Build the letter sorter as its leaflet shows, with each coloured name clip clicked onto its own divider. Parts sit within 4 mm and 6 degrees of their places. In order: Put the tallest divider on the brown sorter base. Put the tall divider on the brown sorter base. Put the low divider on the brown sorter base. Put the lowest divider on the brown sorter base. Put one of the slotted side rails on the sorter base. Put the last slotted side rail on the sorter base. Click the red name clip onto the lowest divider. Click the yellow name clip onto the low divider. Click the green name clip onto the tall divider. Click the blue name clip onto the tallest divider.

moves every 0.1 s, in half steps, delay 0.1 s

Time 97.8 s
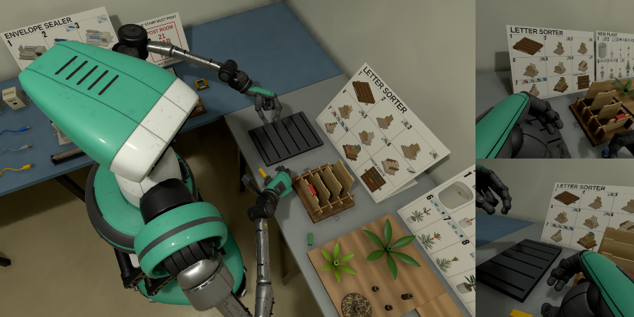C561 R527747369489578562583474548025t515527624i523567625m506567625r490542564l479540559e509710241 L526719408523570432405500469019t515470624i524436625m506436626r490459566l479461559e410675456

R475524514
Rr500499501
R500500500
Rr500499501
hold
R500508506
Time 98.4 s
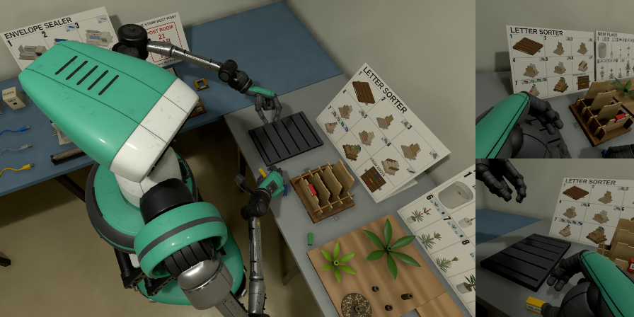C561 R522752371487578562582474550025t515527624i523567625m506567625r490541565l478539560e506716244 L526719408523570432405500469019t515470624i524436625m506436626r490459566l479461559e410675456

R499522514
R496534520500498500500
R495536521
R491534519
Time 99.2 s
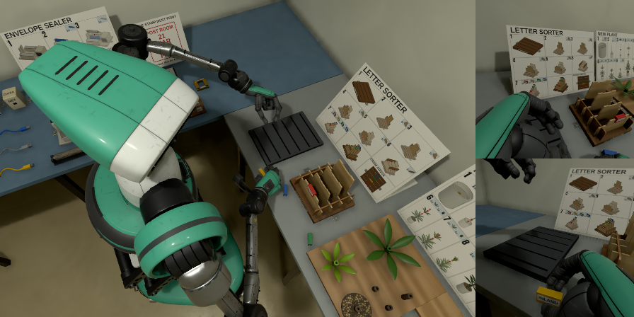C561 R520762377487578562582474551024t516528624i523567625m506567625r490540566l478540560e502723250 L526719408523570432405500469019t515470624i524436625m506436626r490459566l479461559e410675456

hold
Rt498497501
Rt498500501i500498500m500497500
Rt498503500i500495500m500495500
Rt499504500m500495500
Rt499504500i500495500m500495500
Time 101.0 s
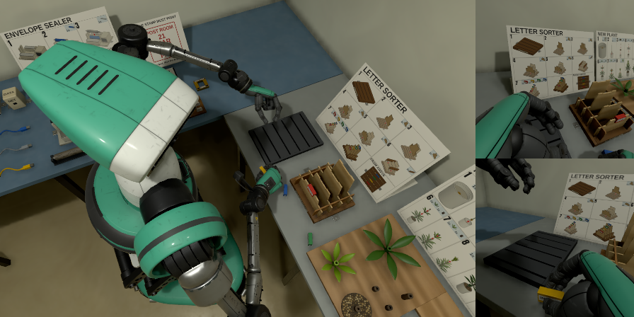C561 R522755376487578562582474550009t516534624i523558626m507557625r490540562l479540556e506720249 L526719408523570432405500469019t515470624i524436625m506436626r490459566l479461559e410675456

R574416465500506500500
R582420463500506500500r500501497l500500498
R587426462499506501500
R594442458499508501500
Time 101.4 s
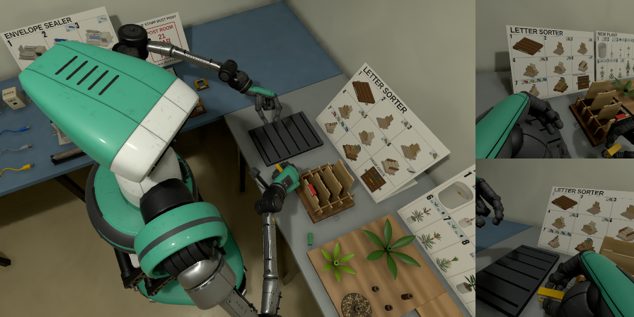C561 R536739370490578562584473547009t516534624i523558626m507557625r490540559l479540554e514708243 L526719408523570432405500469019t515470624i524436625m506436626r490459566l479461559e410675456

R601460454500510500500r500501499l500501499
R607480451500510500500
R603492452501508501500
R584508464501506501500r500501499l500501499e509472492
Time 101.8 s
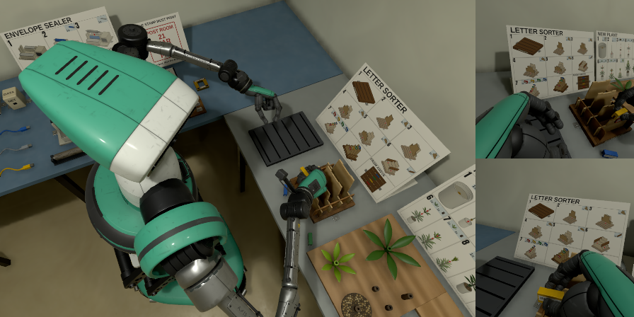C561 R556730361493578562587474542009t516534624i523558626m507557625r490541557l478540552e518696238 L526719408523570432405500469019t515470624i524436625m506436626r490459566l479461559e410675456

R559520476500506500500
R530518489t502511497m499495498r500501499
Rt502509497m499496498
R500500500t502509498m499496499
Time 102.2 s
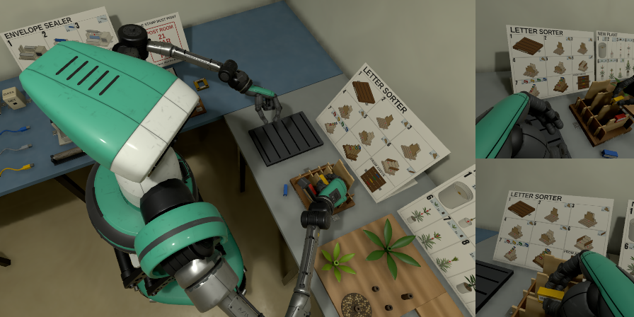C561 R569733355495578562589475539009t516534624i523558626m507557625r490542556l478541551e519693237 L526719408523570432405500469019t515470624i524436625m506436626r490459566l479461559e410675456

Rt501509498
hold
R501502501503502503500
R501506501507504510500
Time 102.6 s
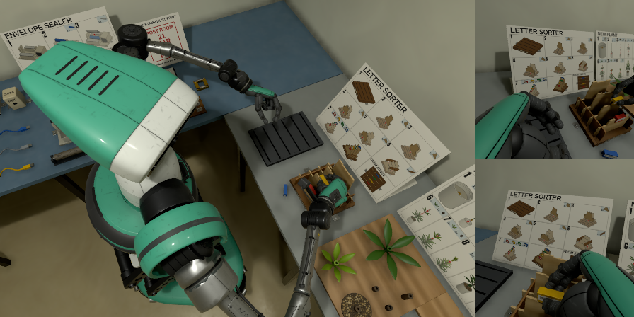C561 R569733355495578562589474539009t516534625i523558626m506557625r490542556l478541551e519693237 L526719408523570432405500469019t515470624i524436625m506436626r490459566l479461559e410675456

R503508500508506512500
R501510499
R500510500
R500510500
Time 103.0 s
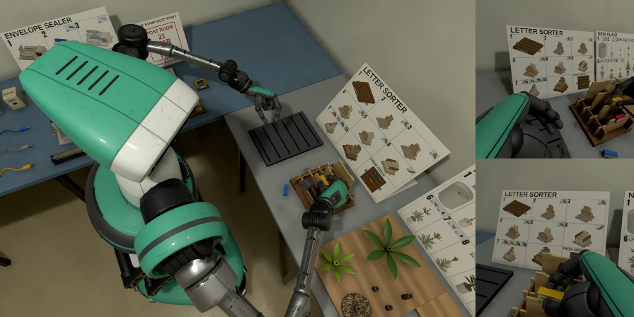C561 R570735356493575566591478535009t516534625i523558626m506557625r490542556l478541551e519694238 L526719408523570432405500469019t515470624i524436625m506436626r490459566l479461559e410675456

R500510500
R500510500
R500512500
R500512500
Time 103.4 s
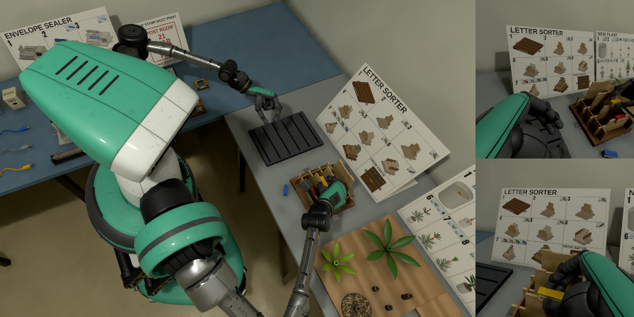C561 R570736356493575566591478535009t516534625i523558626m506557626r490542556l478541551e518695238 L526719408523570432405500469019t515470624i524436625m506436626r490459566l479461559e410675456

R500510500
hold
hold
hold
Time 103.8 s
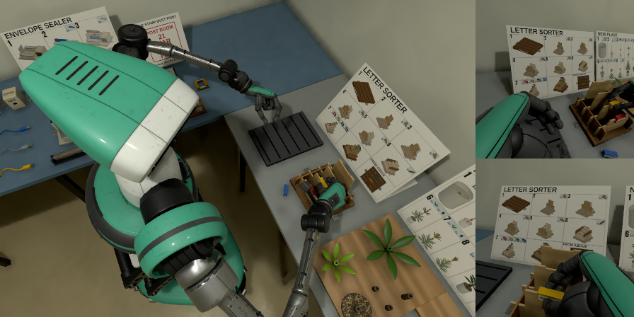C561 R570738356493575566591478535009t516534625i523558626m506557626r490542556l478541551e518696238 L526719408523570432405500469019t515470624i524436625m506436626r490459566l479461559e410675456

R500508500t502515495i499493497m500494497r499500501l501500501
R500516500t503524491i498488496m500490495
R500524500t503526489i498487494m499489494
R500530500499500501500t502528487i497484493m499487493r500501499l500500499
R499536501t502530485i497482492m499485492
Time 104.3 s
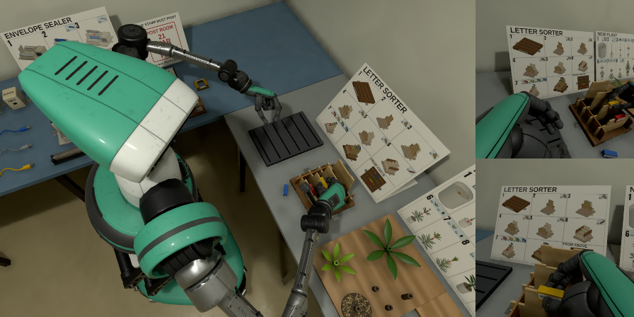C561 R570740356493574566591477535007t518537624i524559626m506557625r490542557l478541552e518697239 L525719408523570432405500469019t515470624i524436625m506436626r490459566l479461559e410675456

R497542500t501532484i496480492m499483491
R497540500
hold
Rt499530485
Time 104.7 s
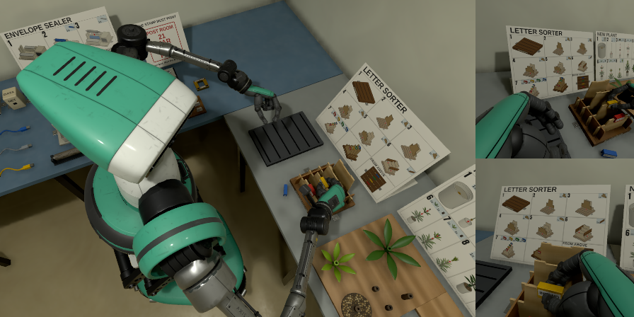C561 R570741356494574567591476535005t521539623i524561626m509558625r490543556l478541551e517698239 L525719408523570432405500469019t515470624i524436625m506436626r490459566l479461559e410675456

hold
hold
R497522503
R497512503
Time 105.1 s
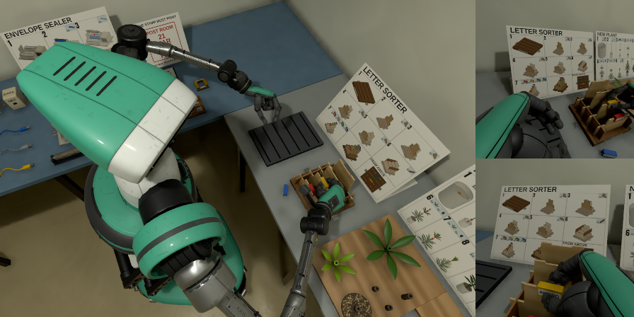C561 R570741356494574567591476535005t521540622i524561626m510559625r490543556l478541551e517698239 L525719408523570432405500469019t515470624i524436625m506436626r490459566l479461559e410675456

R497502503
R497494503
R497494503
hold
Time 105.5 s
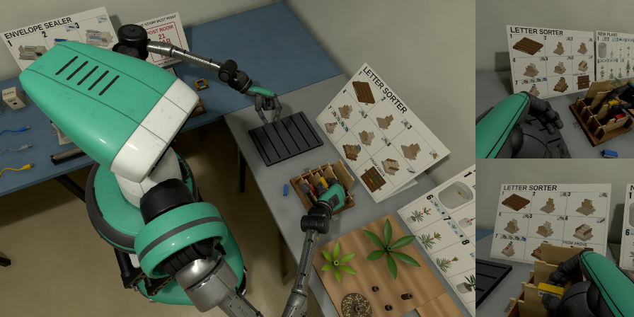C561 R570740356493575566591478535006t520538623i523560626m509558625r490543556l478541551e518697238 L526719408523570432405500469019t515470624i524436625m506436626r490459566l479461559e410675456

Rt500525489i498484494m496486494r500500499
R500498500t499522490i498486494m496488494
Rt500523490
R500496500
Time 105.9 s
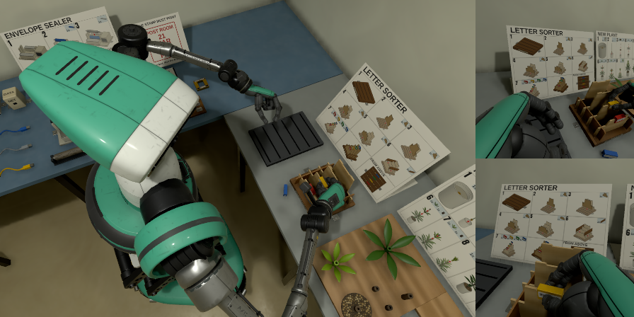C561 R570740356492575565591478535006t519538623i524560626m506558626r490543556l478541551e518697238 L526719408523570432405500469019t515470624i524436625m506436626r490459566l479461559e410675456

R500494500
R500494500
R500496500
hold
